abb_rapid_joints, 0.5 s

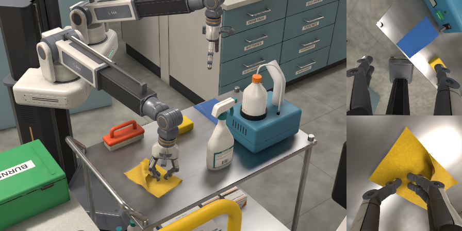R joints 36 87 210 -5 -91 135, 531 -544 869, -12 -2 -99, -98 -15 12, 10, tips 0 -14 145, 12 14 147, -12 14 147. L joints -19 106 224 0 -106 109, 637 -32 1079, 0 0 -100, 0 -100 0, 126, tips 0 75 145, 12 -74 147, -12 -74 147. Torso joints 641. Camera 818 -1812 2020, -16 81 -57, 98 18 -1
T_ROB_R: MoveAbsJ [36.0,86.6,209.7,-4.8,-91.5,135.2], vmax, fine, tool0;
T_ROB_R: g_MoveTo 10.4;
T_ROB_R: Set_thumb [0.0,-13.9,145.0];
T_ROB_R: Set_index [11.5,13.5,146.8];
T_ROB_R: Set_middle [-11.5,13.7,146.6];
T_ROB_L: MoveAbsJ [-19.0,105.7,223.5,0.0,-105.7,109.0], vmax, fine, tool0;
T_ROB_L: g_MoveTo 126.1;
T_ROB_L: Set_thumb [0.0,75.2,145.4];
T_ROB_L: Set_index [11.5,-74.1,146.5];
T_ROB_L: Set_middle [-11.5,-74.1,146.5];
Set_torso [640.6];

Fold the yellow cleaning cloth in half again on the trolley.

T_ROB_R: MoveAbsJ [36.4,86.4,206.3,-4.9,-91.4,134.6], vmax, fine, tool0;
T_ROB_R: g_MoveTo 15.0;
T_ROB_R: Set_thumb [0.0,-19.3,146.2];
T_ROB_R: Set_index [11.5,15.7,146.9];
T_ROB_R: Set_middle [-11.5,15.8,146.6];
